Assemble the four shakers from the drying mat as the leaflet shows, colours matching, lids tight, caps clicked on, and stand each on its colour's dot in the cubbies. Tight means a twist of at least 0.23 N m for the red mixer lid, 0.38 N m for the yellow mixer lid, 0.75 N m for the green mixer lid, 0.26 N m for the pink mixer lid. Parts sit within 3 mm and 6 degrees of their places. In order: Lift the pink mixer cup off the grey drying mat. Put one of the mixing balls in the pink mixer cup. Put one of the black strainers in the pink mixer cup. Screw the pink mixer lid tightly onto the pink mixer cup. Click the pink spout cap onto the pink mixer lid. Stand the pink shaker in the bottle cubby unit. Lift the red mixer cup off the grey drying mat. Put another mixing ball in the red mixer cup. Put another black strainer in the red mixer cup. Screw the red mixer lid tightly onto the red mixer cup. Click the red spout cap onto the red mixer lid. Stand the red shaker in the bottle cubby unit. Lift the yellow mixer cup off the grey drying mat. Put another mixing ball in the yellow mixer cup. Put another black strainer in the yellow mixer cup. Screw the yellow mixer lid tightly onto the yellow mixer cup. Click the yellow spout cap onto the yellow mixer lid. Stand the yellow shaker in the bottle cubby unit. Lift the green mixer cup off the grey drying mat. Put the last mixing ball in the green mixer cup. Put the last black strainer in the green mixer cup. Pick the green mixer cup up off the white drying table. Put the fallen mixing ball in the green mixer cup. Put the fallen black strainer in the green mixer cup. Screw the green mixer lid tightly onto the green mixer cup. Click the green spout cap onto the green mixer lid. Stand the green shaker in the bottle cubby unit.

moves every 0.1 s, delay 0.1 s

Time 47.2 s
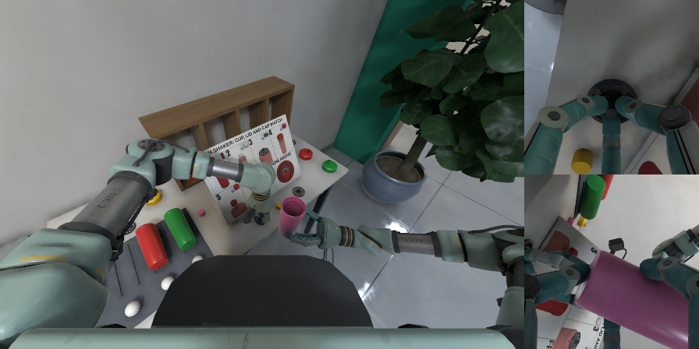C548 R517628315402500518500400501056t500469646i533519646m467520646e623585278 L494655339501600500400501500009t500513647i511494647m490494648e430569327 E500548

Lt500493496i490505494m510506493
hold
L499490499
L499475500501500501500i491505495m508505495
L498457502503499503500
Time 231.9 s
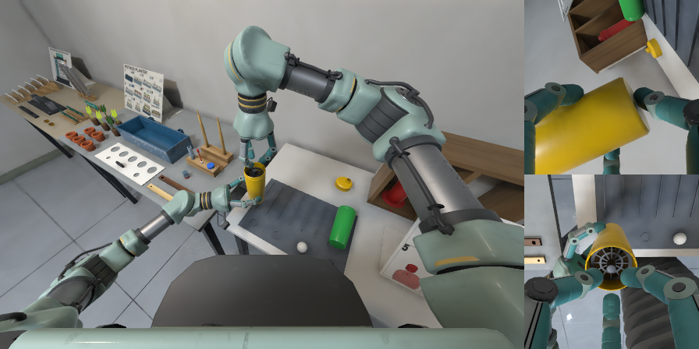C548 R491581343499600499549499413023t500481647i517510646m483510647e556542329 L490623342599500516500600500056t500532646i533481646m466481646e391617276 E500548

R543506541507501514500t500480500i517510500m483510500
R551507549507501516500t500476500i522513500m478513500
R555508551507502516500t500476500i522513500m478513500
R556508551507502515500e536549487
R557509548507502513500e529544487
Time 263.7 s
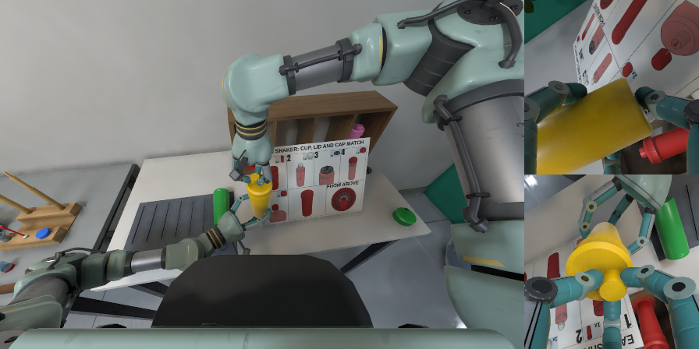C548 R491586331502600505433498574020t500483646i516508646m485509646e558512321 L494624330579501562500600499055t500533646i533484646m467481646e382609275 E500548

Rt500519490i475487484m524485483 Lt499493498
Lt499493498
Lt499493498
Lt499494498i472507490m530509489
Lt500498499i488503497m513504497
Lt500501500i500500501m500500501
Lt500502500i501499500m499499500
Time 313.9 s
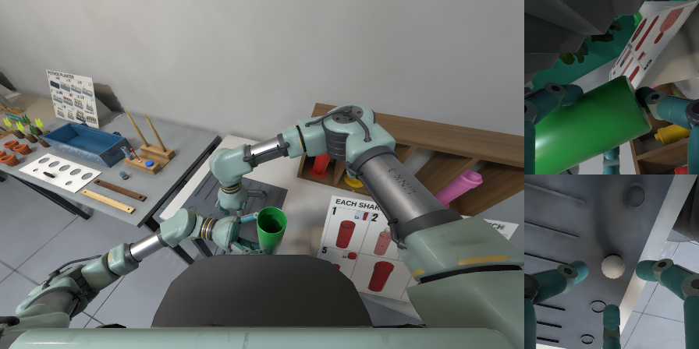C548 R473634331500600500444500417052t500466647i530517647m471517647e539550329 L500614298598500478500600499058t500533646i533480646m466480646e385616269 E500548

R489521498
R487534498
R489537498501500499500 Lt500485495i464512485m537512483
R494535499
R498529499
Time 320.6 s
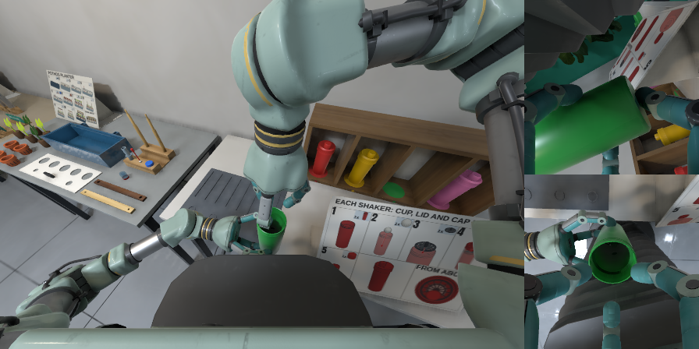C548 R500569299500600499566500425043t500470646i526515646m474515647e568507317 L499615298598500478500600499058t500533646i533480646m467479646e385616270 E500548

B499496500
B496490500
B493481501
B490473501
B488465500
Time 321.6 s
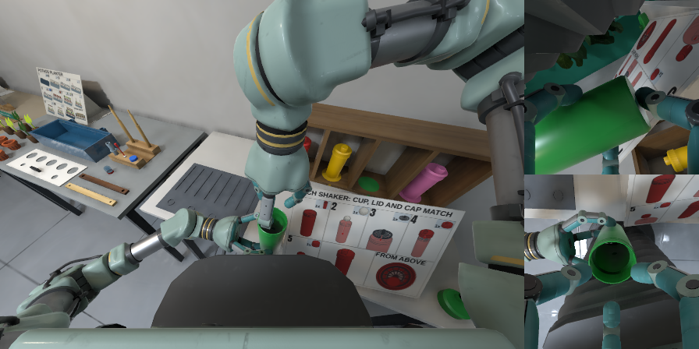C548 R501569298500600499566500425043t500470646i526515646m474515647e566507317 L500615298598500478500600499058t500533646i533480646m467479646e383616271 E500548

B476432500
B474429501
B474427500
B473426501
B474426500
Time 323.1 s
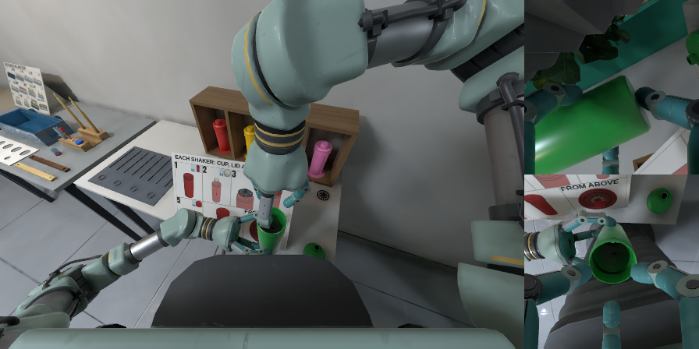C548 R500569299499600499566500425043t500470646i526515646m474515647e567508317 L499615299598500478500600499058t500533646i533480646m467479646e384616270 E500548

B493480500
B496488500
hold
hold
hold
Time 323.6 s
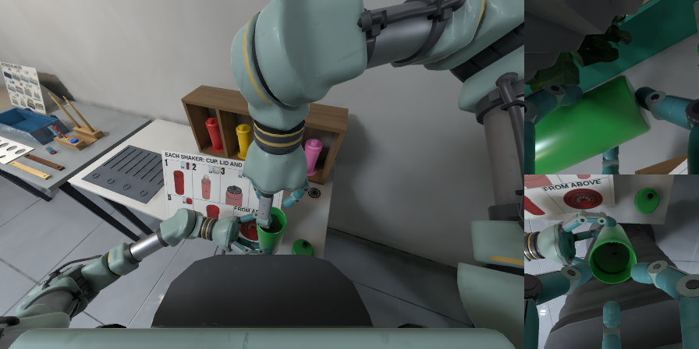C548 R500569299499600499566500425043t500470646i526515646m474515647e567507317 L499615299598500479500600499058t500533646i533480646m467479646e385616270 E500548

hold
hold
Lt500489497
hold
hold
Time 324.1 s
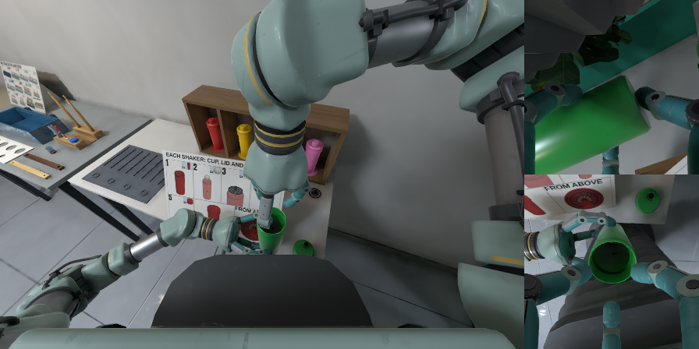C548 R500569299500600499566500425043t500470646i526515646m474515647e568507317 L499615298598500478500600499058t500533646i533480646m467479646e385616270 E500548

hold
R512507512501510501500t500504500i496498500m504498500
R524516525502521501500
R538525539503532502500i496498500m504498500
R544530546503537503500t500504500i496498500m504498500
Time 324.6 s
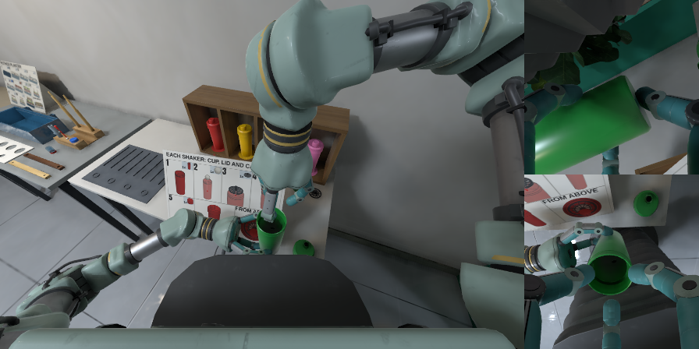C548 R504572303499600500557501418037t500474646i523513646m477513647e572509317 L500615298598500478500600499058t500533646i533480646m467479646e386616270 E500548

R547532549503540503500i497498500m503498500
R547533550503541503500t500501501i500499500m500499500
R546534549502541503500t500503499i495497498m505497498
R545535548502540503500t500502500i499500500m501500500
R544536548501540502500t500505499i494497498m507497498
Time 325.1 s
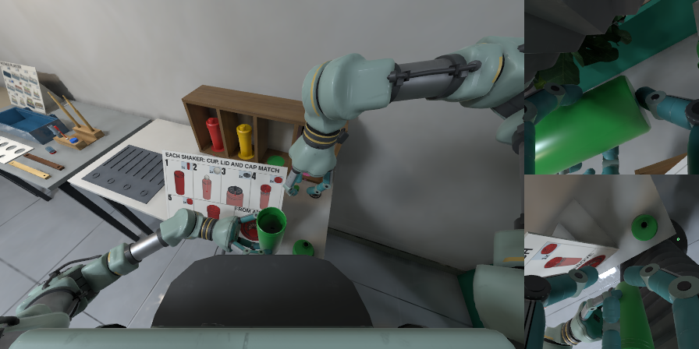C548 R523587325496600505500505400026t500478646i518510646m482510646e595522312 L499615298598500478500600499058t500533646i533480646m467479646e385616270 E500548

R544538548501540502500t500509497i489494495m512493495
R543540547500540502500t500499501i502501501m498501501
R542543546500540502500
R540545545499540501500
R538547545499539501500
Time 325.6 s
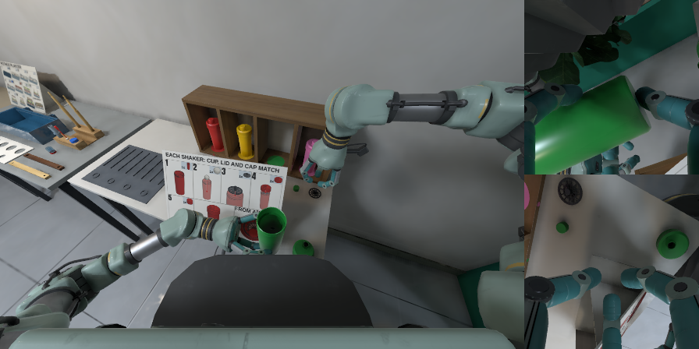C548 R538601342496600506453504412025t500479646i517510646m483510646e603532309 L499615298598500478500600499058t500533646i533480646m467479646e385616269 E500548

R536548544499539500500
R536550543499539500500
R534552540498539499500
R532553537498538499500
R524550527499532499500
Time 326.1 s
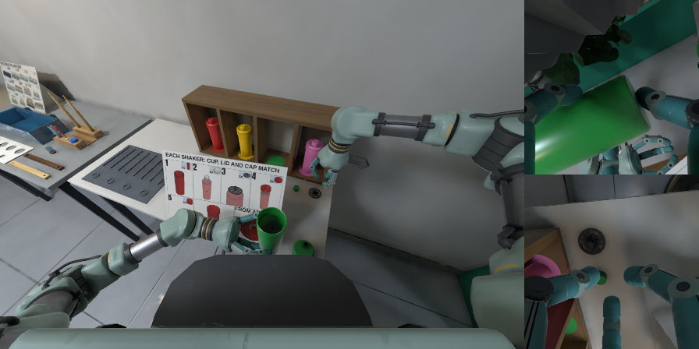C548 R553621359499600504414501449028t500478647i519511646m481511647e605544310 L499615298598500478500600499058t500533646i533480646m467479646e385616269 E500548

R516544518500524499500
R508530508500514499500
hold
hold
hold
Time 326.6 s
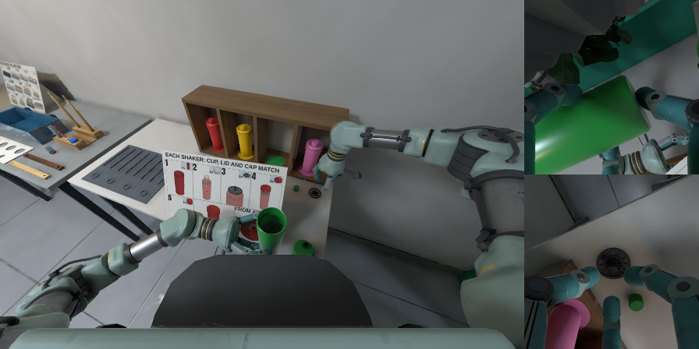C548 R558636365501600503404502473028t500478647i519511646m481511647e601553313 L499615298598500478500600499058t500533646i533480646m467479646e385616269 E500548

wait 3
R499498499
hold
hold
R494510504
R489521508
R487533510
R489537508
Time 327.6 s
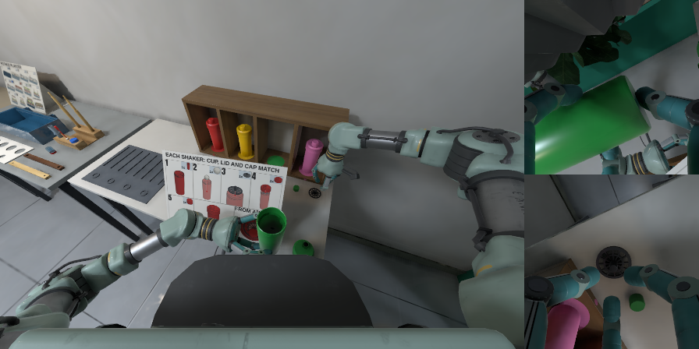C548 R557638367501600503404502473028t500478647i519511646m481511647e599555314 L499615298598500478500600499058t500533646i533480646m467479646e385616270 E500548

R494535505501500500500
R497529501
R500521499
R500514498
R500507499
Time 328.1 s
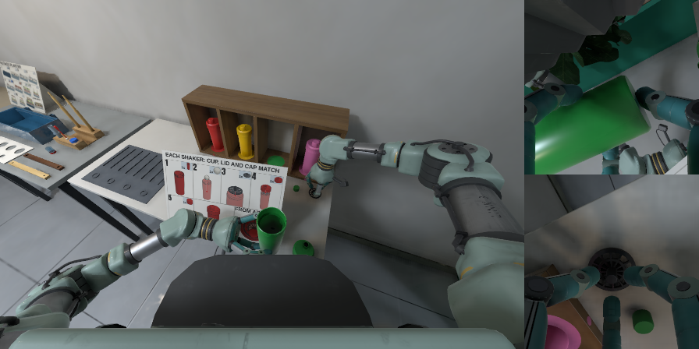C548 R554651369501600503404502473028t500478647i519511646m481511647e594564316 L499615298598500478500600499058t500533646i533480646m467479646e385616269 E500548

hold
hold
hold
hold
Rt500505500i496498500m504497500
hold
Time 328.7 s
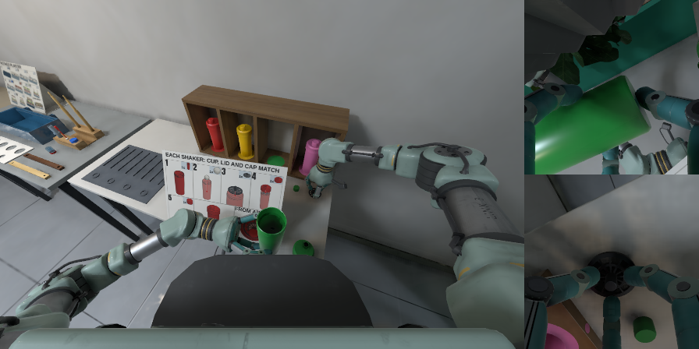C548 R554654369501600504404502473026t500479647i519511647m482511647e594566316 L499615298598500478500600499058t500533646i533480646m467479646e385616269 E500548

Rt500506500i496497500m505497500
Rt500505500i496497500m505497500
Rt500505500i496497500m505498500
Rt500505500i495498500m505497500
Rt500505500i495498500m505497500
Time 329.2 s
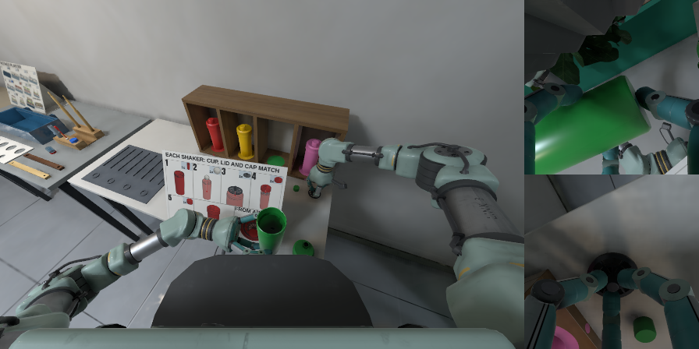C548 R554654369501600504404502473012t500487647i513507647m488507647e594566316 L499615298598500478500600499058t500533646i533480646m467479646e385616269 E500548

Rt500501500i499500500m505497500
Rt500503498i496497497m504497497
Rt500507496i491495495m508495494
Rt500507496i492496495m507496495
Rt500506497i493496496
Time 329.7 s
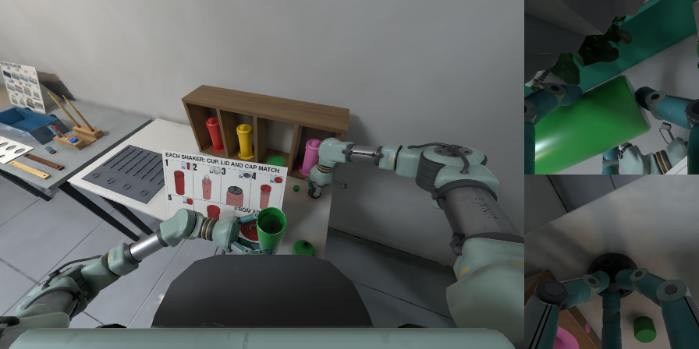C548 R554654369501600504404502473008t500489647i512506647m490505647e594566316 L499615298598500478500600499058t500533646i533480646m467479646e385616269 E500548

R500490499
R500475498500498500500
R498457493499492498500i492496496e505471501
R495444483497481496500
R490438473495472493500i492495496m507496496
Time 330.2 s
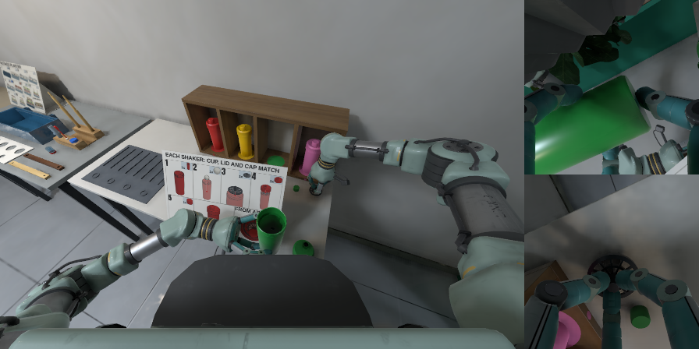C548 R554646368502600503405503470008t500489646i512507646m490506647e595562316 L499615298598500478500600499058t500533646i533480646m467479646e385616269 E500548

R486438464494466492500t500507497i491495495m508495495
R482441459493465492500i490494495m509495495
R479443456493464493500
R477445455492464494500t500507496
R475447453492464496500
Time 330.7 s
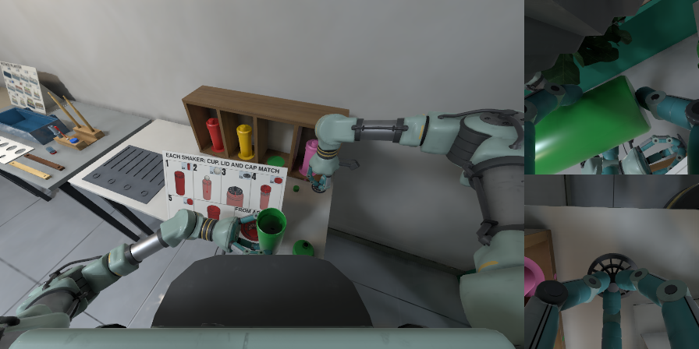C548 R547621353512599499431507428007t500489647i511506646m491506646e597543316 L499615298598500478500600499058t500533646i533480646m467479646e385616269 E500548

R473448453492465497500
R471448453492465498500
R469449453493466500500
R467450453493466501500
R466452453494467503500
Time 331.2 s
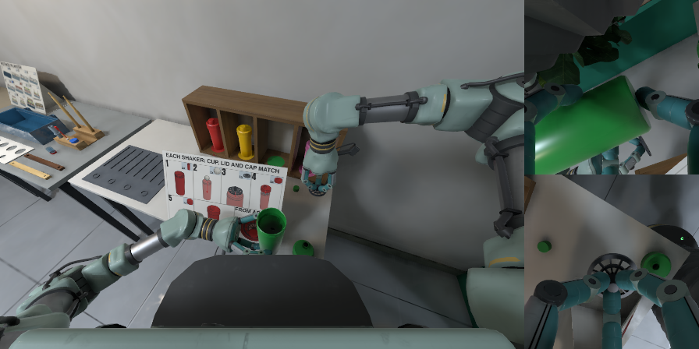C548 R537603336515599496468501405007t500489646i511506646m491506646e593531316 L499615298598500478500600499058t500533646i533480646m467479646e385616269 E500548

R464454454495467504500
R462455455496467506500
R460456455496467507500
R459457455497468508500
R458459455498468509500
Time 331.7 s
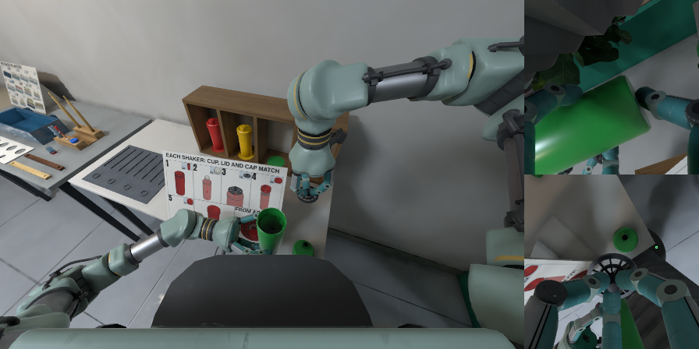C548 R522585319511599497513495401007t500489646i511506646m491506646e586519316 L499615298598500478500600499058t500533646i533480646m467479646e385616269 E500548

R457460455500469509500
R457462455501469510500
R460471459502472509500
R467485466501477508500
R478496477501484505500
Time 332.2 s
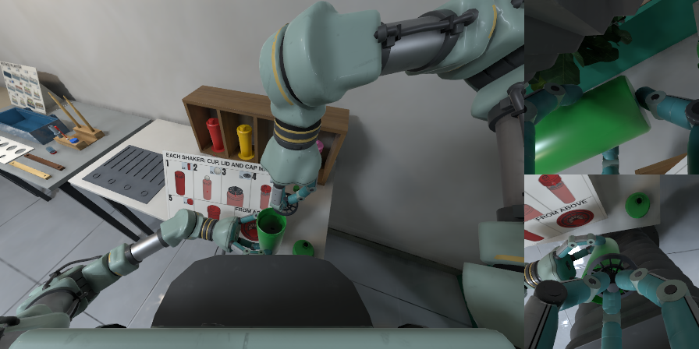C548 R504571301499600500555501417007t500489646i511506646m491506646e573510317 L499615298598500478500600499058t500533646i533480646m467479646e385616269 E500548

hold
R496501495
R500500498500499501500
hold
hold
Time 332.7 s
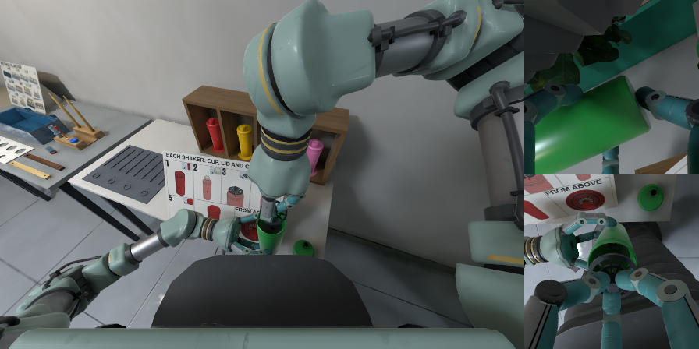C548 R501571298496600500561502421007t500489646i511506646m491506646e570511318 L499615298598500478500600499058t500533646i533480646m467479646e385616269 E500548

hold
hold
R502499499
R502500499
hold
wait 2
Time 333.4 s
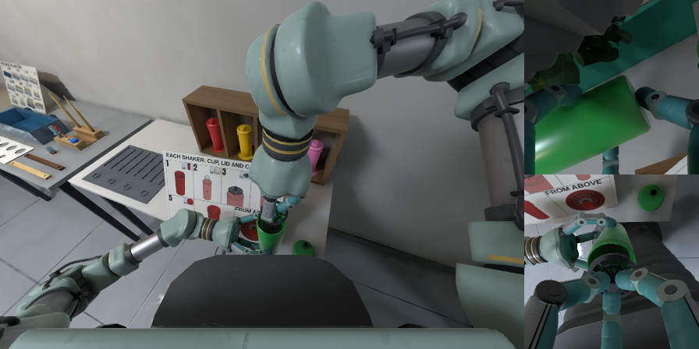C548 R501572298496600500561503421007t500489646i511506646m491506646e570511318 L499615298598500478500600499058t500533646i533480646m467479646e385616269 E500548

hold
R499505498501500500500
R498512497502500500500
R498517497
R499518498
R500518499
R501518499
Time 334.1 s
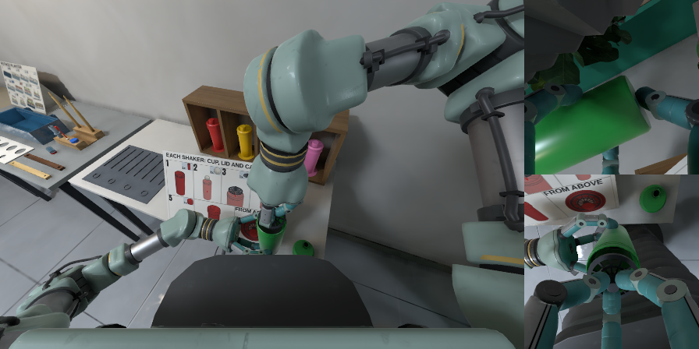C548 R500577298496600502561504421007t500489646i511506646m491506646e568515320 L499615298598500478500600499058t500533646i533480646m467479646e385616269 E500548

R501516499
R501513498
R501508498 Lm538511482
hold
hold
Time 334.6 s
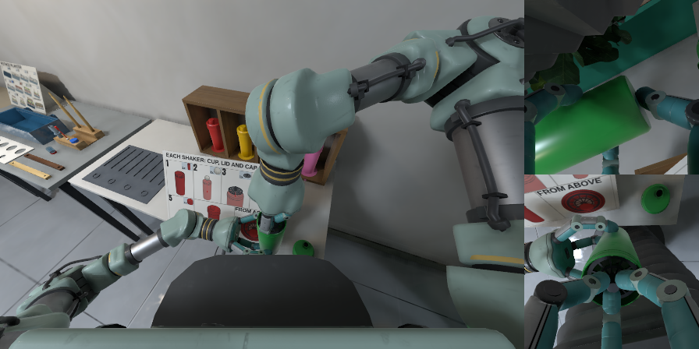C548 R500583298496600502561504421007t500489646i511506646m491506646e567519322 L499615298598500478500600499058t500533646i533480646m467479646e385616269 E500548

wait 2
Rt500503498i495497497m505497497
Rt500499500i499500500m501500500
Rt500499500i501501500m499501500
Rt500498500i502502500m498502500
Rt500497500i503502500m497502500
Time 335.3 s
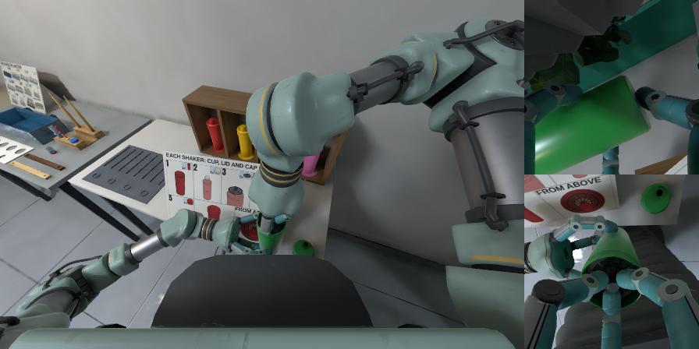C548 R500583298496600502561504421010t500488646i513507647m489506647e567519322 L499615298598500478500600499058t500533646i533480646m467479646e385616269 E500548

Rt500495500i504502500m495503500
Ri503501500
Rt500497500i502501500 Li462510483
hold
Ri502501500m499500500
R501494499
R501486499
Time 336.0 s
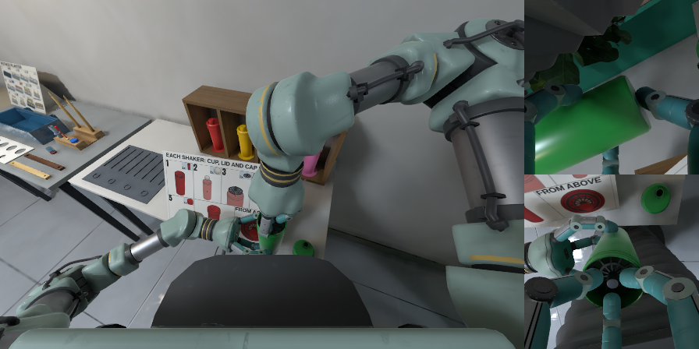C548 R500583298496600502561504421020t500482646i516509646m485509647e567519322 L499615298598500478500600499058t500533646i533480646m467479646e385616269 E500548

R501477499i502501501
R501473499i500500501
R500475499i499500500
hold
hold
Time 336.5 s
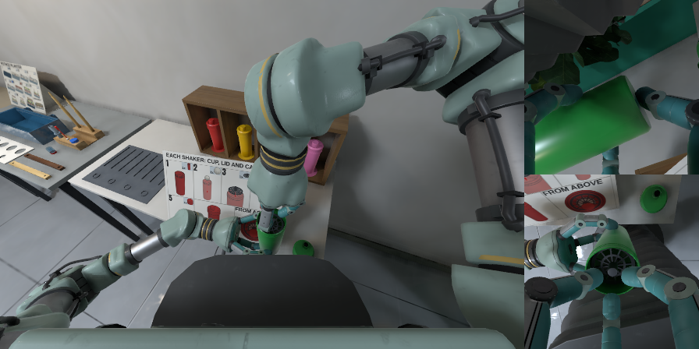C548 R500575298496600502561504421021t500482646i517510647m484509647e569512319 L499615298598500478500600499058t500533646i533480646m467479646e385616269 E500548

hold
hold
R515510504495496501500t500495500i503502500m496502500
R528523509490492503500t500487500i511506500m489506500
R542538514486489504500t500480500i518510500m482510500
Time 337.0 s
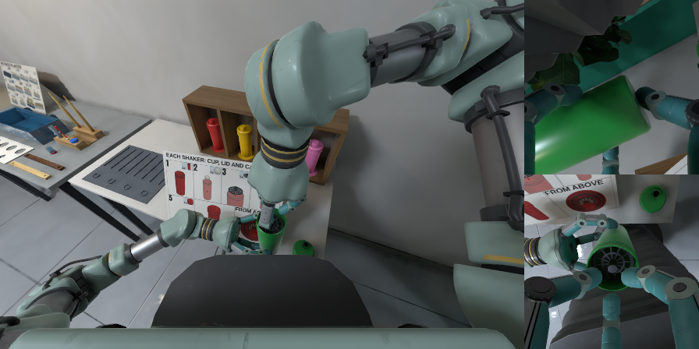C548 R503576299495600498564501423030t500476647i520511646m480511647e573517320 L500615298598500478500600500058t500533646i533480646m467479646e386616270 E500548

R548546516486487505500t500476500i522513500m478513500
R546553515489488504500t500477500i521512500m478513500
R542558512493488503500m484510500 Lt500489497
R535566509498490501500t500492500m492507500 Lm537511483
R530570508503491499500 Lt500472490i466514485m530519486
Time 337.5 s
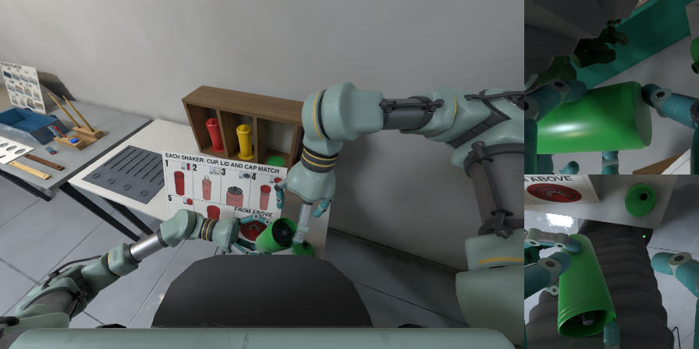C548 R519595304490597480576494435100t500447647i545526647m441536644e594544317 L499617298598503479498600501061t500541646i536487646m470479646e384615269 E500548

R526573507508493497500m510492503
R523572508512494496500m514489503
R520573510515496494500m516483505 Lt500472491i471506488m521515489
R517573511517498493500m520480506 Lt500472493i482501494m509507496
R511567511517501492500m520475506e496552490 Lt500473495i499498501m493498504
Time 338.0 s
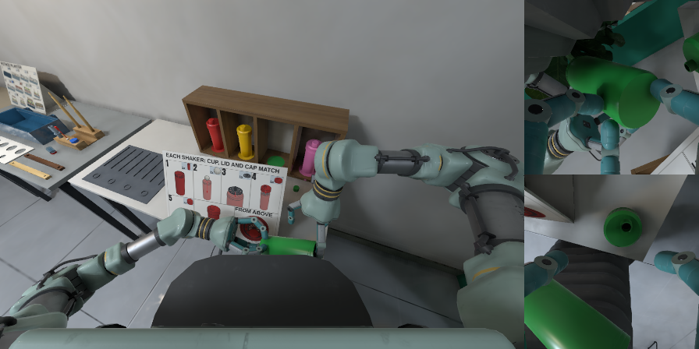C548 R530622307494599487584498445104t500446647i546527647m446548642e603567310 L496618300598505479495600502032t500548646i511493638m491494637e383614269 E500548

R504556509515504493500m518467506 Lt500473495m492496505
R497538506511506493500m513466504 Lt500473495i503499502m496498502
R492521504m504465503 Lt500478497i503499501m497498501
Rm495467502 Lt500497502i505497502m495497502
Rm490490500 Lt500498504i496502500m504502500
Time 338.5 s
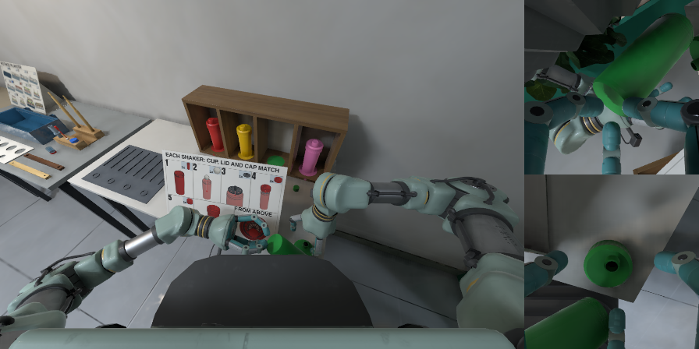C548 R532636310498600499584501445081t500446647i546527647m465514647e603578307 L499614298598502478498600500027t500525642i517491641m483490642e384615271 E500548

Rm489510500 Lt500491500i494504499m507504499
Rm490515500 Lt500490498i492505498m508505497
Rm493511499 Lt500494498i495503498m505503498
R500499499500500500500m496506499 L501499499500500500500t500496498i496502498m504502498
R500499499 Lt500496498i497502498
